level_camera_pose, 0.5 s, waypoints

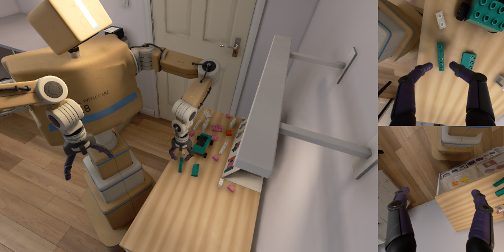R -317 617 423, 0 100 0, 77 0 64, 126, tips 0 -74 146, 0 74 147. L 0 816 613, 0 100 0, 100 0 -8, 34, tips 0 25 146, 0 -25 147. Base. Camera 1660, 3 70 72, 100 -5 0
R421654356500600500577500564126t500500500i500500500 L500704403500600500600500492034t500500500i500500500 B500500500

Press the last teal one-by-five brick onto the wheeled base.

L500714403500600499600500492034
